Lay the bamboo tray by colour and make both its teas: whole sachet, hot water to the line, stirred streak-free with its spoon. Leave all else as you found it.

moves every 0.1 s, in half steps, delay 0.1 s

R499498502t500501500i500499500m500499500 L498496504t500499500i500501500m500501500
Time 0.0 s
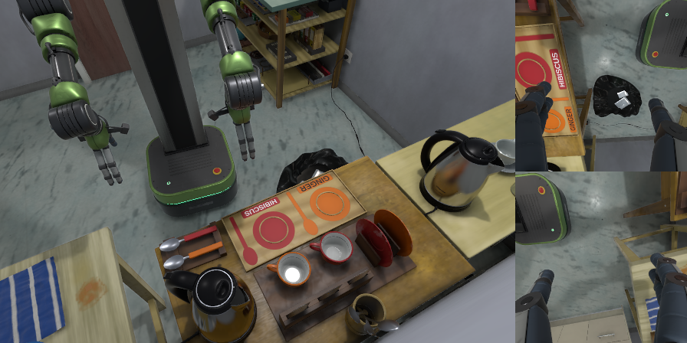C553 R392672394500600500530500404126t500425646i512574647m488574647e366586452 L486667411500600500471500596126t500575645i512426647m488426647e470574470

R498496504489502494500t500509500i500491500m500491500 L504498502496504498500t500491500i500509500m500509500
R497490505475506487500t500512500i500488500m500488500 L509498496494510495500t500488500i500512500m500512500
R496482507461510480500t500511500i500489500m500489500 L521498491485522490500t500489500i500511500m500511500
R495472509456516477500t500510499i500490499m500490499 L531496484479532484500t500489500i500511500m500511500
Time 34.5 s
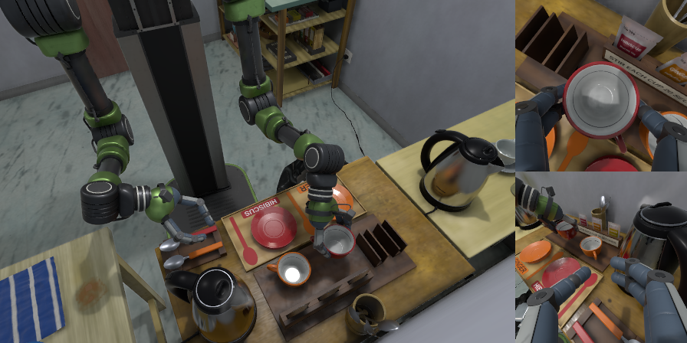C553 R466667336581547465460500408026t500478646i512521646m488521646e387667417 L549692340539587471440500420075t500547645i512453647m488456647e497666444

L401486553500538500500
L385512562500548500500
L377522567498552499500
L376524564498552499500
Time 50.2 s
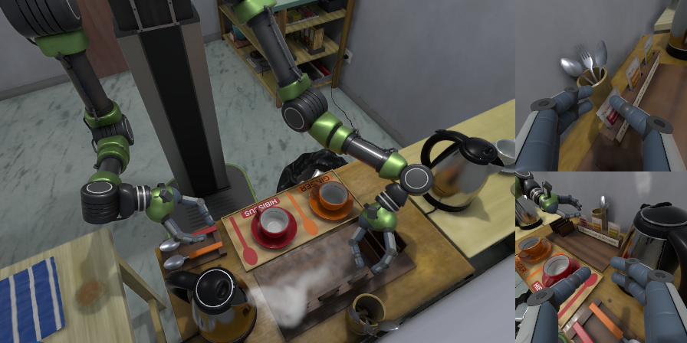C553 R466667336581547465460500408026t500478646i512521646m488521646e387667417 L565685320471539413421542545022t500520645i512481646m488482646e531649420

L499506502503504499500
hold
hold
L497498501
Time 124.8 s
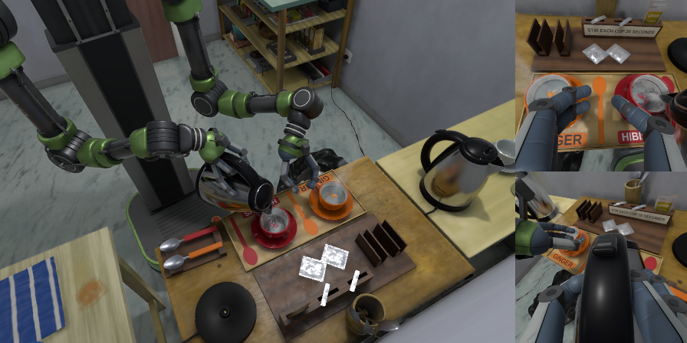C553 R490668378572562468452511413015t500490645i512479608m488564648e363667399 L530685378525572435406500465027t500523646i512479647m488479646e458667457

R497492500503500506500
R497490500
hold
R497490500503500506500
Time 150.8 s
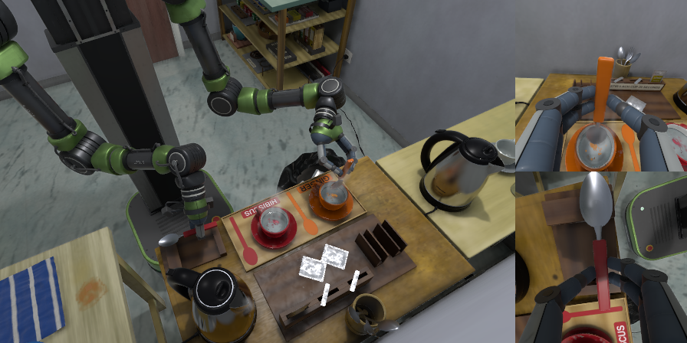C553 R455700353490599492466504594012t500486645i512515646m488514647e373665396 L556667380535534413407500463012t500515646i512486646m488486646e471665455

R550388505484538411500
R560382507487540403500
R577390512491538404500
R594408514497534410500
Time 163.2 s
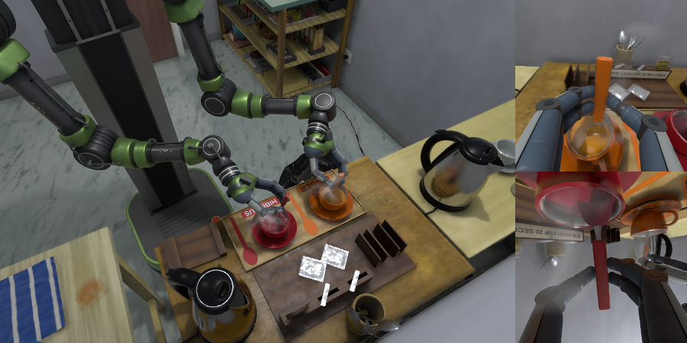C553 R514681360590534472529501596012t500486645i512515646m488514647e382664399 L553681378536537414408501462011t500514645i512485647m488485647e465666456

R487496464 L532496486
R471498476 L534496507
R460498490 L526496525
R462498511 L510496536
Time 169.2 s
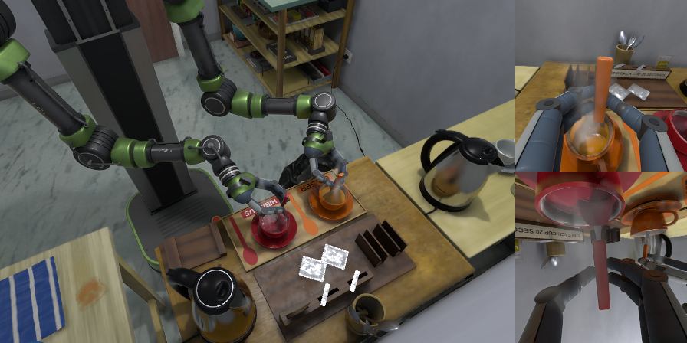C553 R514681360590534472529501596012t500486645i512515646m488514647e382664399 L553681378536537414408501462011t500514645i512486646m488486647e465666456

R490498464 L529498483
R484498474 L525496496
L513496501
hold
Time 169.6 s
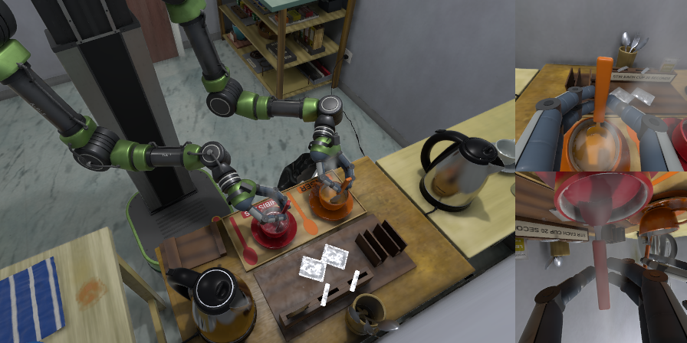C553 R514681355590534473529501596012t500486645i512515646m488514647e383663398 L557681376536537414408501462011t500514645i512486646m488486647e470665454

hold
hold
hold
hold
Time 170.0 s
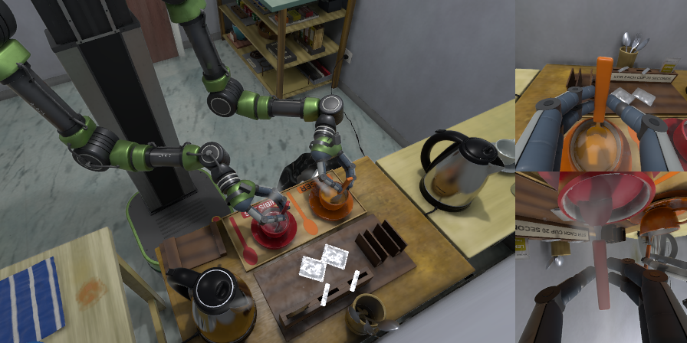C553 R513681355590534472529501596012t500486645i512515646m488514647e383663397 L558681376536537414408501462011t500514645i512486646m488486647e471664454

hold
hold
R483498501 L506498514
R469498504 L512498525
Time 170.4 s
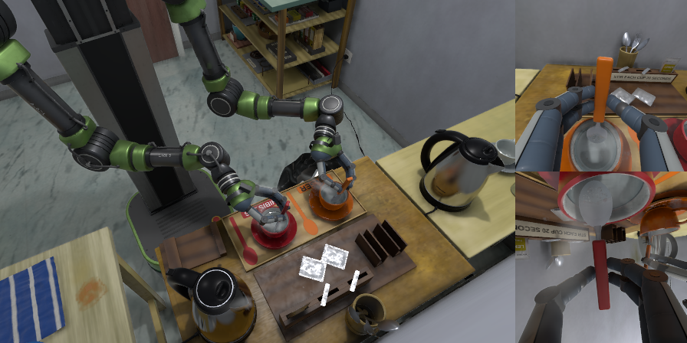C553 R513681355590534472529501596012t500486645i512515646m488514647e383663397 L558681376536537414408501462011t500514645i512486646m488486647e471664454

R464498515 L507498537
R468498528 L491498538
R487498537 L473498529
R507500537 L461498515
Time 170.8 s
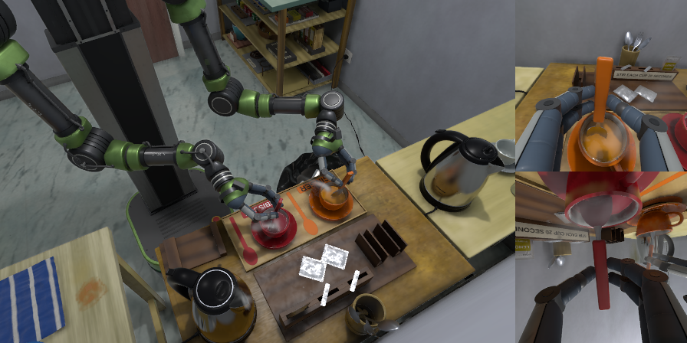C553 R509681357590534473529501596012t500486645i512515646m488514647e378665398 L558681381536537414408501462011t500514645i512486646m488486647e471664455

R525498526 L462498494
R537498510 L470498477
R534498490 L486498465
R526498475 L503498462
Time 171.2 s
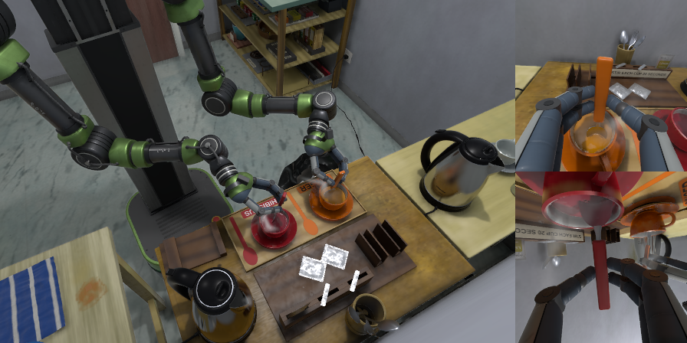C553 R513681361590534472529501596012t500486645i512515646m488514647e381664399 L553681380536537414408501462011t500514645i512486646m488486647e466666456

R506498464 L520498472
R487498464 L532496486
R469498474 L534496507
R460498490 L526496525
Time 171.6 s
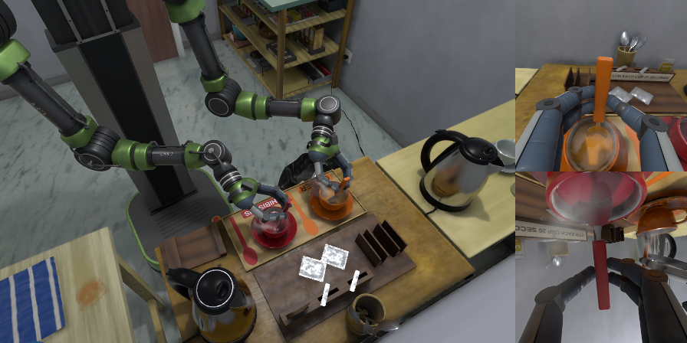C553 R514681356590534473529501596012t500486645i512515646m488514647e384663398 L557681376536537414408501462011t500514645i512486646m488486647e469665455

R461496510 L510496536
R468498528 L491498538
R489498539 L474498531
R507500537 L462498514
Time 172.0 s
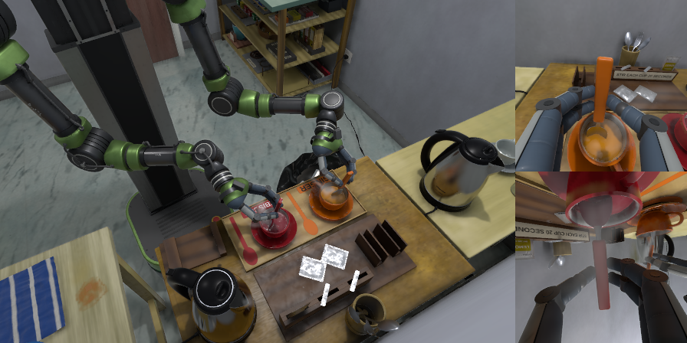C553 R509681357590534473529501596012t500486645i512515646m488514647e378665398 L558681381536537414408501462011t500514645i512486646m488486647e471665455

R525498526 L462498494
R534498510 L468498476
R534498490 L486498465
R526498475 L503498462
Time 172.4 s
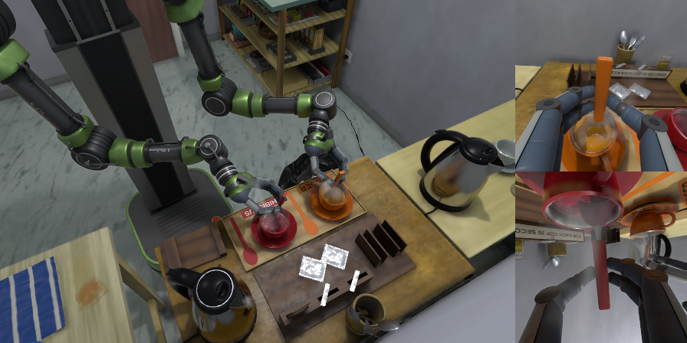C553 R513681361590534472529501596012t500486645i512515646m488514647e380664399 L553681380536537414408501462011t500514645i512486646m488486647e466666456

R506498464t500514494m500484493 L520498472
R487498464 L532498486
R469498474 L534496507
R460498490 L526496525
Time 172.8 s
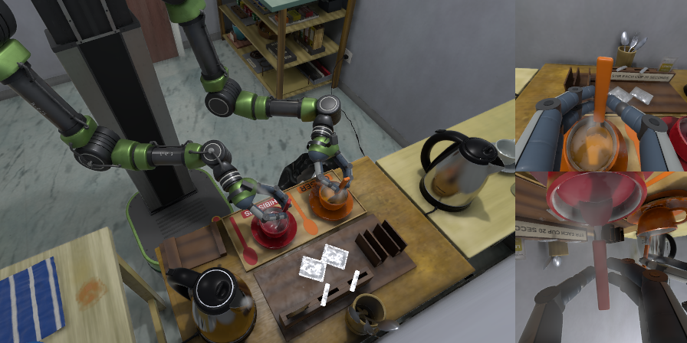C553 R514681356590534473529501596012t500486645i512515646m488514646e383663398 L557681376536537414408501462011t500514645i512486646m488486647e469665455

R462498511 L510496536
R470498526 L491498538
R490496537 L474498531
R507498537 L462498514
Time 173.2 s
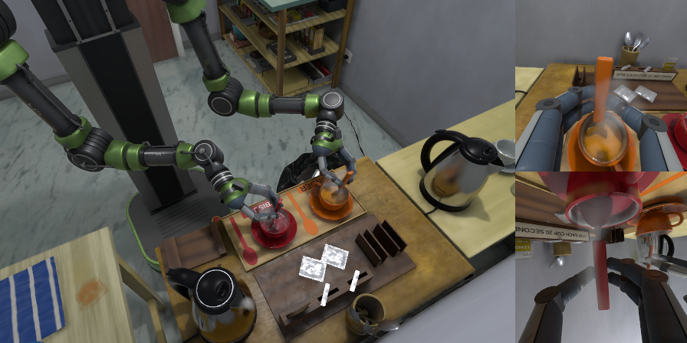C553 R509681357590534473529501596012t500486645i512515646m488514646e378665398 L558681381536537414408501462011t500514645i512486646m488486647e471664455

R525498526 L462498494
R534498510 L468498476
R534500490 L486498465
R526498475 L502498463
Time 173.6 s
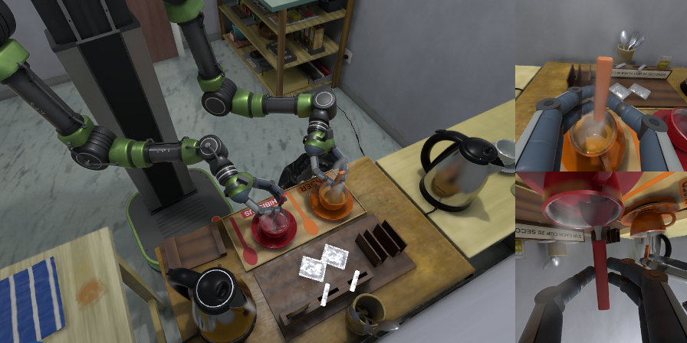C553 R513681361590534472529501596012t500486645i512515646m488514646e381664399 L553681380536537414408501462011t500514645i512486646m488486647e466666456

R506498464 L520498472
R487496464 L532498486
R469498474 L534496507
R460498490 L526498525
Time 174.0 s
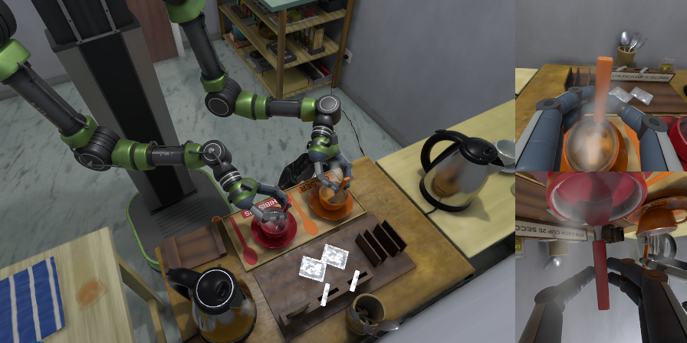C553 R514681356590534473529501596012t500486645i512515646m488514646e384663398 L557681376536537414408501462011t500514645i512486646m488486647e469665455

R462498511 L510496536
R470498529 L491498538
R489498539 L474498531
R506500538 L462498514
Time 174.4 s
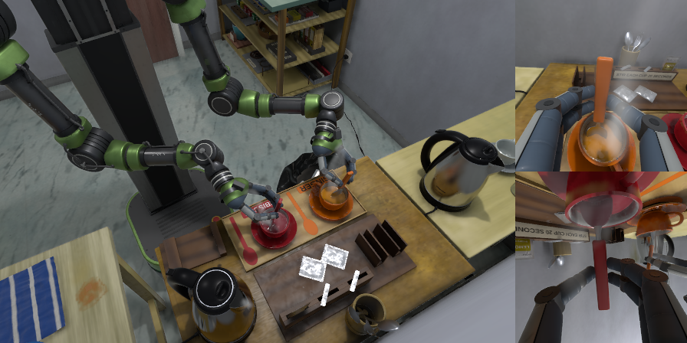C553 R509681357590534473529501596012t500486645i512515646m488514646e378665398 L558681381536537414408501462011t500514645i512486646m488486647e471665455

R525498526 L462498494
R534498510 L468498476
R534498490 L486498465
R525498474 L503498462
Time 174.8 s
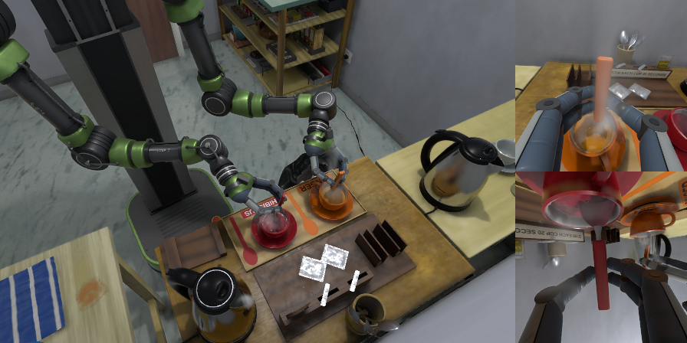C553 R513681361590534472529501596012t500486645i512515646m488514646e381664399 L553681380536537414408501462011t500514645i512486646m488486647e466666456

R506498464 L520498472
R489498462 L532498486
R469498474 L534496507
R460498490 L528496526
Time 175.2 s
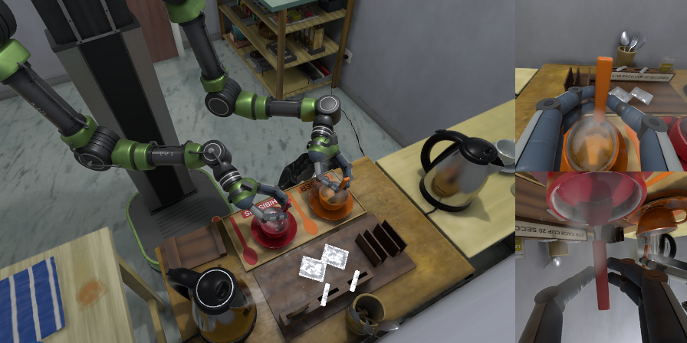C553 R514681356590534473529501596012t500486645i512515646m488514646e383663398 L556681376536537414408501462011t500514645i512486646m488486647e469665455

R462498511 L510496536
R471498528 L491498538t500485494i500513495m500514493
R489498539 L473498529
R506498538 L462498514
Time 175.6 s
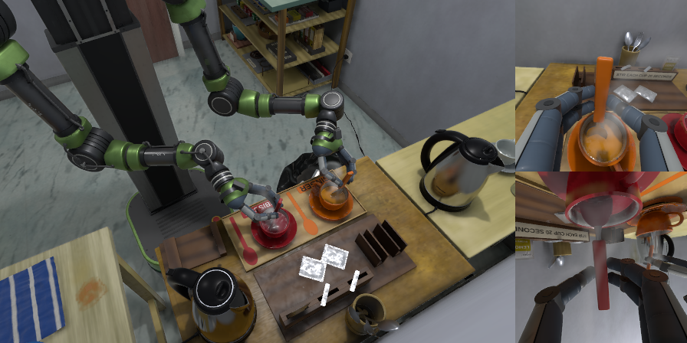C553 R509681357590534473529501596012t500486645i512515646m488514646e378665398 L558681381536537414408501462011t500514645i512486647m488486646e471664455

R525498526 L462498494
R534498510 L470498477
R534498490 L486498465
R525498474 L502498463
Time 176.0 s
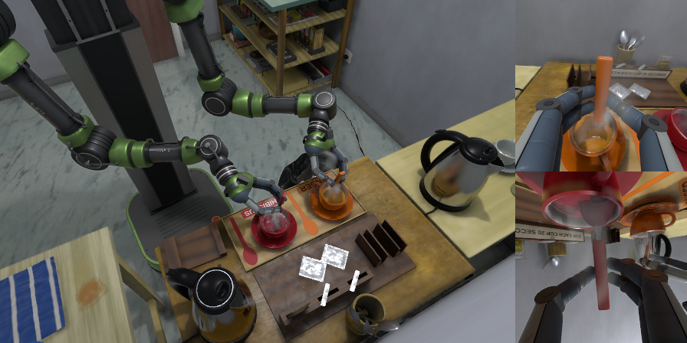C553 R513681361590534472529501596012t500486645i512515646m488514646e381664399 L553681380536537414408501462011t500514645i512486647m488486646e466666456

R506498464 L520498472
R489498462 L532498486
R469498474 L534496507
R460498490 L526496525
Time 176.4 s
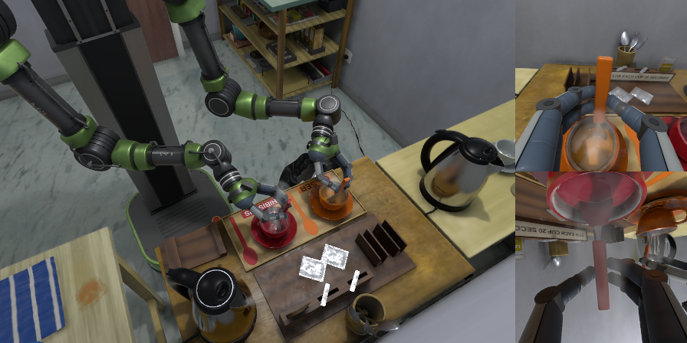C553 R514681356590534473529501596012t500486645i512515646m488514646e383663398 L557681376536537414408501462011t500514645i512486647m488486646e469665455

R462498511 L510496536
R470498529 L491498538
R489498539 L474498531
R506498538 L462498514
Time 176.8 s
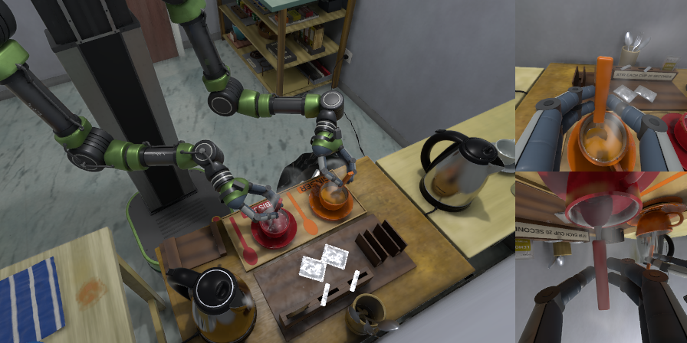C553 R509681357590534473529501596012t500486645i512515646m488514646e378665398 L558681381536537414408501462011t500514645i512486647m488486646e471665455

R525498526 L462498494
R536498509 L468500476
R535500489 L486498465
R525498474 L503498462
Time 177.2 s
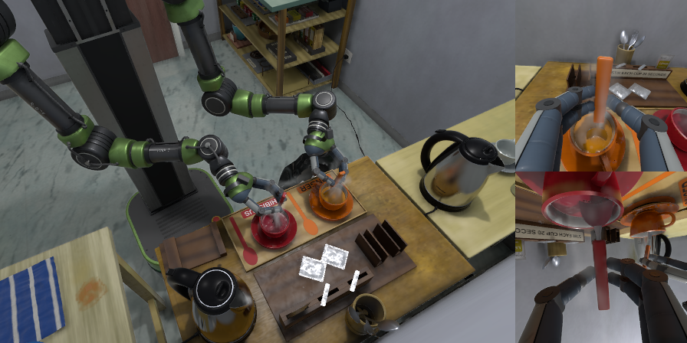C553 R513681361590534472529501596012t500486645i512515646m488514646e380664399 L553681380536537414408501462011t500514645i512486647m488486646e466666456

R506498464 L520498472
R490496464 L529498483
R485498475 L525496493m500513495
R488498486 L514496500
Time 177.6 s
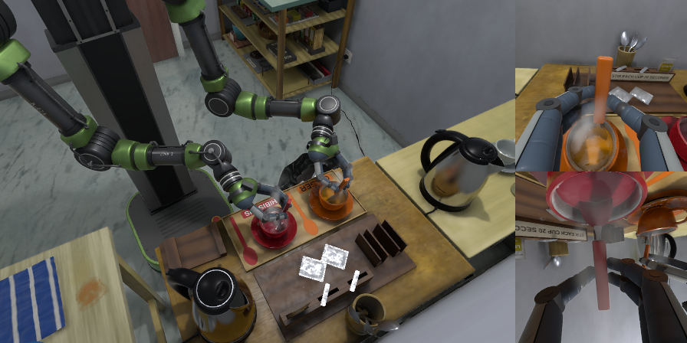C553 R514681356590534473529501596012t500486645i512515646m488514646e384663398 L556681376536537414408501462011t500514645i512486647m488486646e469665455

hold
hold
hold
hold
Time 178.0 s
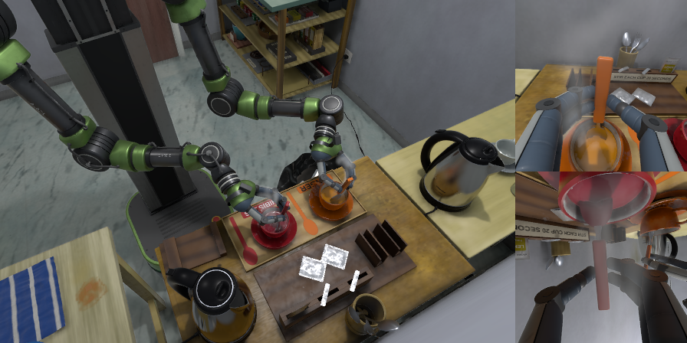C553 R514681354590534473529501596012t500486645i512515646m488514646e383663397 L558681376536537414408501462011t500514645i512486647m488486646e471664454

hold
hold
R492486512 L492486512
R487474520 L487474520
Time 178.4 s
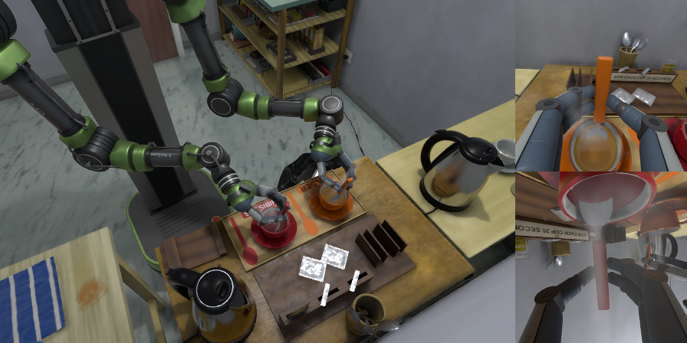C553 R514681354590534472529501596012t500486645i512515646m488514646e383663397 L558681376536537414408501462011t500514645i512486647m488486646e471664454

R485452525 L487452523
R486436517501500499500 L486436517501500499500
R488432510511502491500 L488430510504502487500
R486438503522506482500 L482436505509506470500
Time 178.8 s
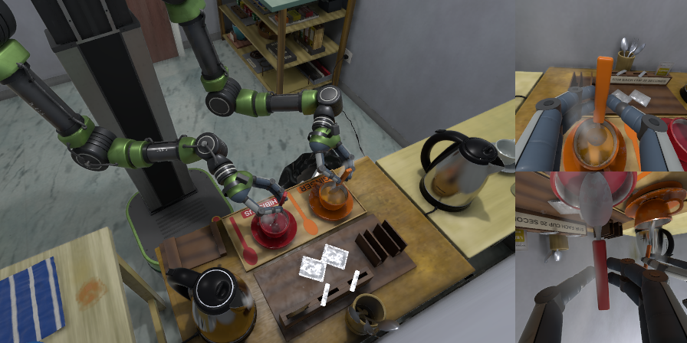C553 R512674358590534473529500596012t500486645i512515646m488514646e381664398 L556673379536537414408502462011t500514645i512486647m488486646e469665455

R477458501544514465500 L473454502515512443500
R467474500563522450500 L462472503523518420500
R460488501579530439500 L453488503529526404500
R458492501586534435500 L451494503535532398500
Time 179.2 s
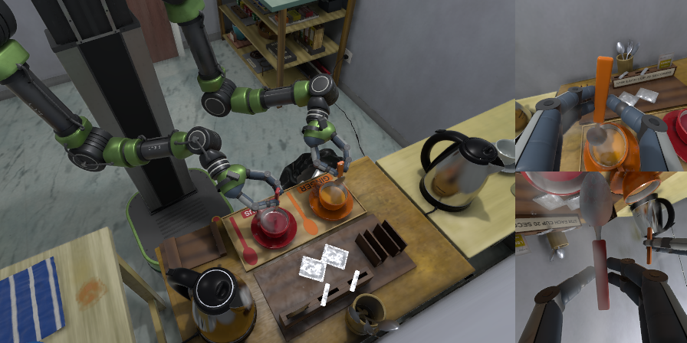C553 R508667358593522472534469589012t500486645i512515646m488514646e378665398 L552666379542532415411535470011t500514645i512486647m488486646e466666456

R459500503590538436500 L455508504542540400500
R462510503591540440500 L461524504549548404500
R468520502593544445500 L466534504554554410500
R470526502593546450500 L468536502557558416500
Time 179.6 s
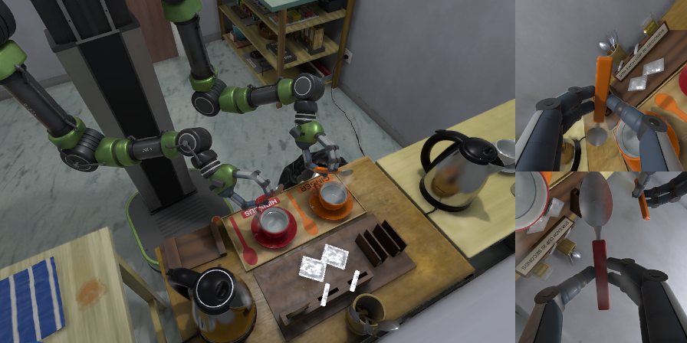C553 R502667358591506459529419552012t500486645i512514646m488514646e372666399 L545668380539529413443582502011t500514645i512486647m488486646e458667457

R470528502595550454500 L468536502558562420500
R470528502595554457500 L468536502563566424500
R472530504595556460500 L468534502566572430500
R472528504595560463500 L469532501569574435500
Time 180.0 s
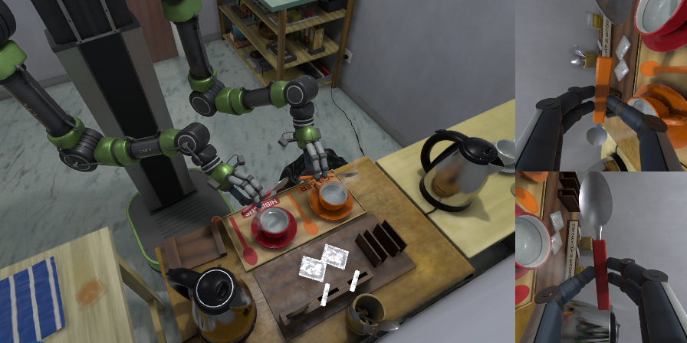C553 R497672358577511438511401495012t500486645i512514646m488514646e371666399 L539675380523545414494589544011t500514645i512486647m488486646e456667457

R473528502594562467500 L469532501570576442500
R472526501594566470500 L469532498572576447500
R473526499593568474500 L469532498575578452500
R473524499591568479500 L470530497578578458500
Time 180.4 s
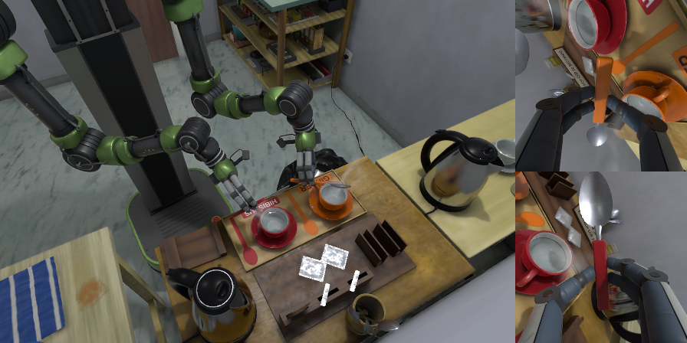C553 R492677358556536426481418445012t500486645i512514646m488514646e374665399 L534681380508572431545559567011t500514645i512486647m488486646e458666455

R473524497591570484500 L469530495582576465500
R473524497592572490500 L469532495583572470500
R474524495592574496500 L473550497570560478500
R474526495591574500500 L480570498555546485500
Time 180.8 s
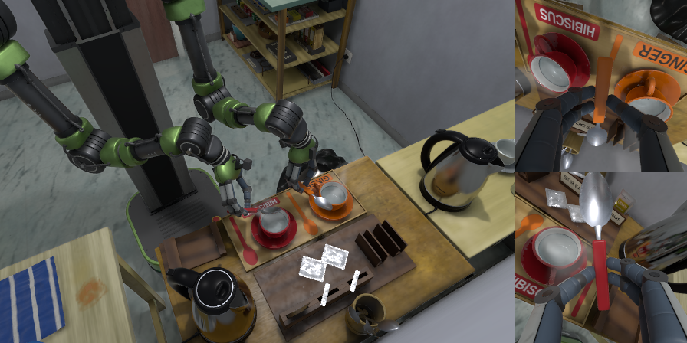C553 R488683358532570436447457427012t500486645i512514646m488514646e380664397 L529688380502595469581517556011t500514645i512486647m488486646e461666449

R474526495591574505500 L487588499532528492500
R476528494587572510500 L492594500515514495500
R480544495574560512500 L496584502
R484566496554546510500 L497566503
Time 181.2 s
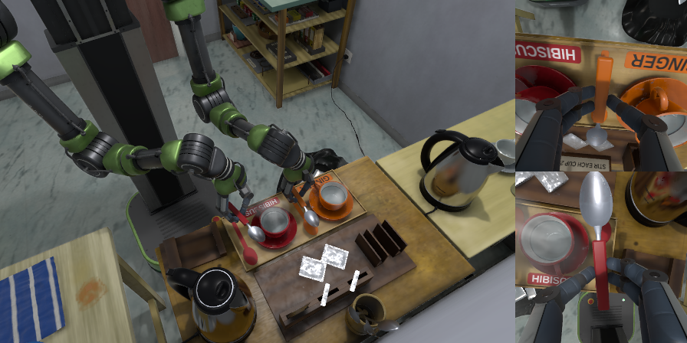C553 R483688357509595472419490442012t500486645i512514646m488514646e387662391 L527702381503599487590502544011t500514645i512486647m488486646e460666447

R487588499533526506500 L499544501
R492594500 L499528501
R494584500 L499514501
R497564500
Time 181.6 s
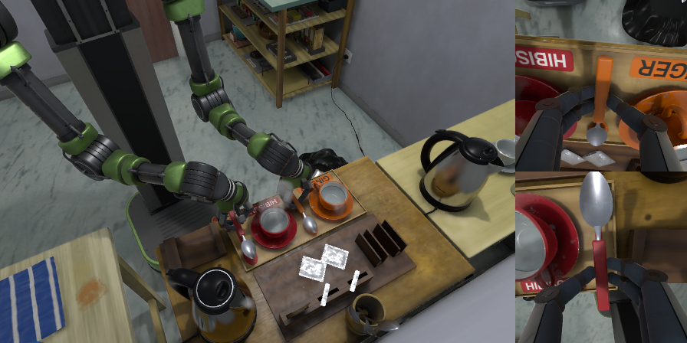C553 R482702357502599490411497454012t500486645i512514646m488514646e387661388 L527710381504599487590502543011t500514645i512486647m488486646e459666449

R499544501499500499500
R499528501
R499516501 L497498500i500514494m500512495
hold
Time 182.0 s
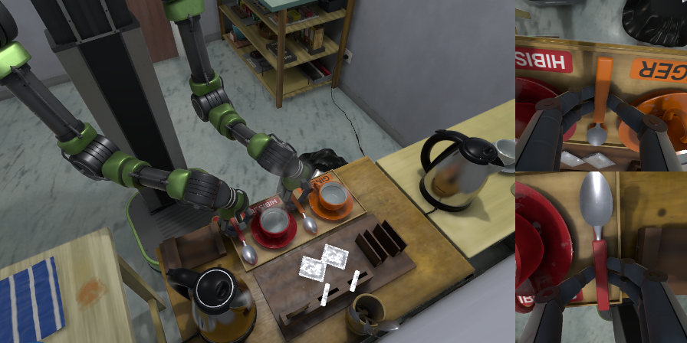C553 R482710357502599490411497454012t500486645i512514646m488514646e386662389 L527711381504599487590502544011t500514645i512486647m488486646e459666449

hold
hold
Rt500511496i500491497m500489496 Lt500488495i500510496m500509497
Rt500504499i500497499m500496499 Lt500496499i500504499m500503499
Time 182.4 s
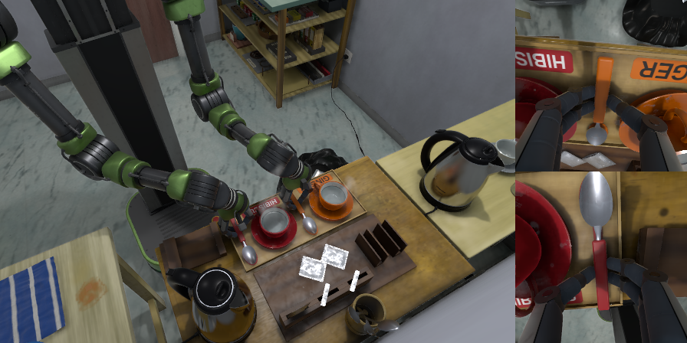C553 R482711357502599490411497454012t500486645i512514646m488514646e385662389 L527711381504599487590502544011t500514645i512486646m488486646e458666449

Rt500499500i500501500m500501500 Lt500501500i500499500m500499500
Rt500498500i500502500m500502500 Lt500502500i500498500m500498500
Rt500497500i500503500m500503500 Lt500503500i500497500m500497500
Rt500497500i500503500m500503500 Lt500504500i500496500m500496500
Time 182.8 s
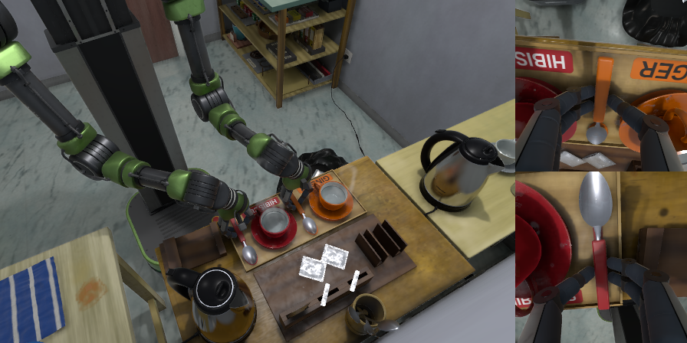C553 R482711357502599490411497454016t500483646i512516646m488516647e385662389 L527711381504599487590502544016t500517646i512484647m488483646e458666449

Ri500503500 Li500497500
Rt500497499i500501500m500502499 Lt500503500m500499500
Rt500498500m500502500
Ri500500501
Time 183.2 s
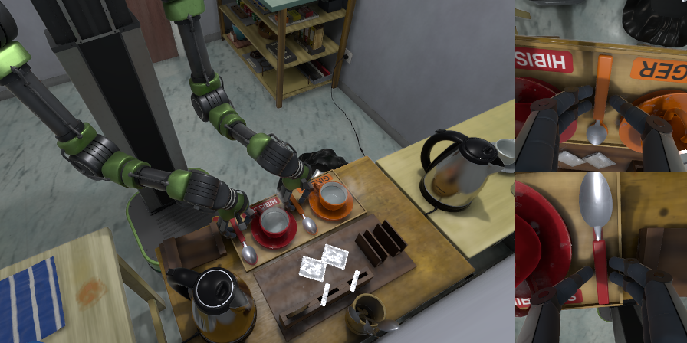C553 R482711357502599490411497454022t500480645i512519646m488518646e385662389 L527711381504599487590502544023t500520646i512481647m488480647e458666449

hold
Ri500501500
R497496500 L499496501
R497486500 L499482501
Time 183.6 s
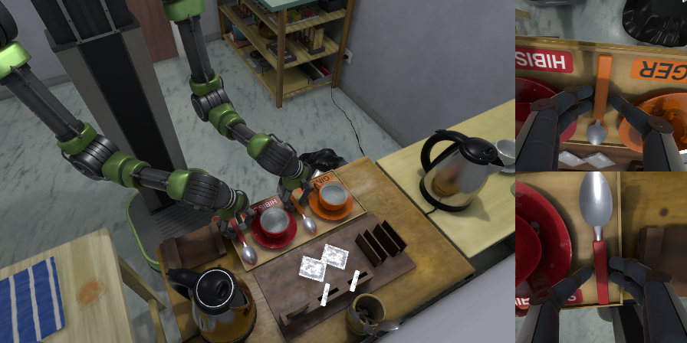C553 R482711357502599490411497454023t500479646i512519647m488519647e385662389 L527711381504599487590502544023t500521646i512480647m488481646e458666449

R497470500 L499462501
R499446501 L499434499
R499426501 L499410501
R497408503 L496394510
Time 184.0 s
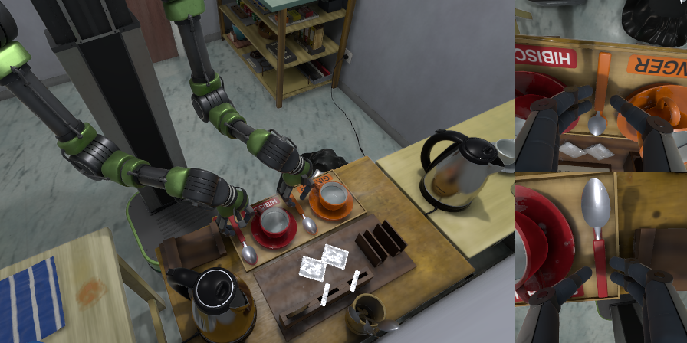C553 R482705357502599490411497454024t500479646i512520646m488520647e386662389 L527704381504599487590502544023t500521646i512480647m488481646e459666449

R492402506 L494390527
R472406521 L486398561
R448414539 L482408593
R424424555 L478420611
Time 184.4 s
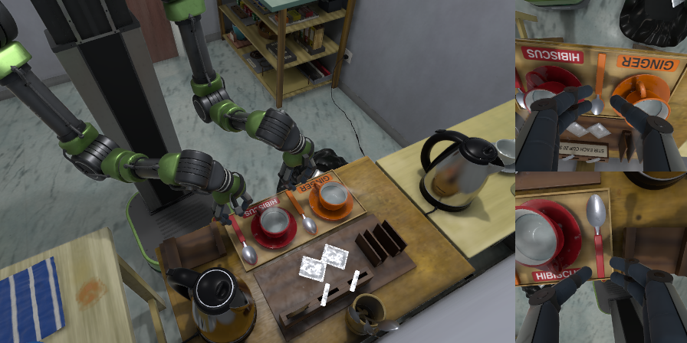C553 R480690359503599490411498454024t500479646i512520646m488520647e387661388 L527686386504599487590502544023t500521646i512480647m488481646e460666447

R413428564 L478428608
R414438562 L482444587
R424446555 L487460564
R442460542 L491478536
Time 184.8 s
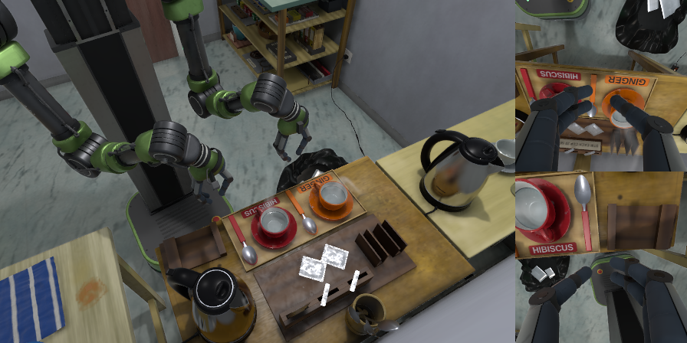C553 R466678369503599489411498454024t500479646i512520646m488520647e379664392 L523675403504599486590502544023t500521646i512480647m488481646e456667455

R457470531
R477482519 L497496506
hold
hold
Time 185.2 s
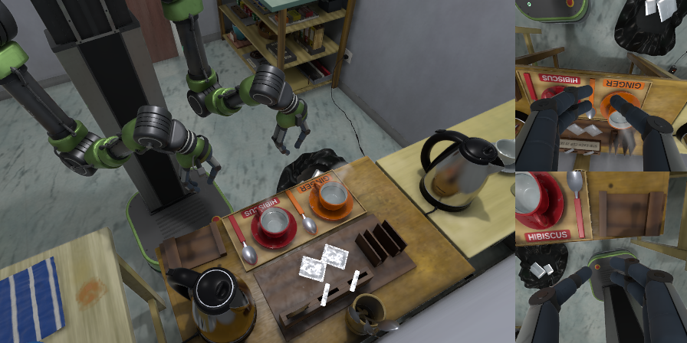C553 R460673374503599489411497454024t500479646i512520646m488520647e375665395 L523673406504599487590502544023t500521646i512480647m488481646e455667456

hold
R497500500
hold
hold
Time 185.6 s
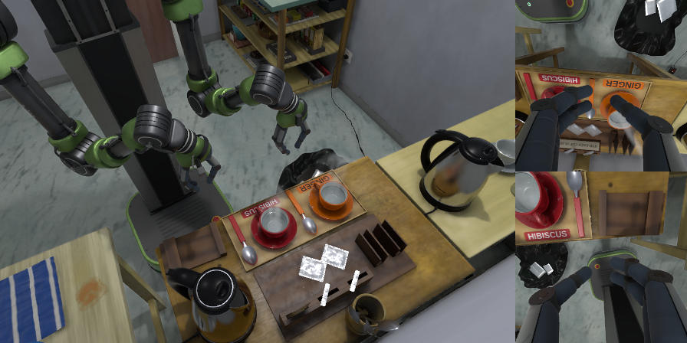C553 R459673374502599490411497454024t500479646i512520646m488520647e375665395 L523673406504599487590502544023t500521646i512480647m488481646e455667456

hold
hold
hold
hold
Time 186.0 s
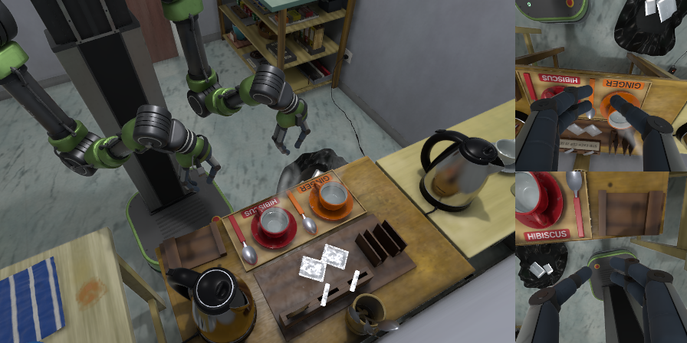C553 R459673374502599490411497454024t500479646i512520646m488520647e374665395 L523673406504599487590502544023t500521646i512480647m488481646e455667456

hold
hold
hold
hold
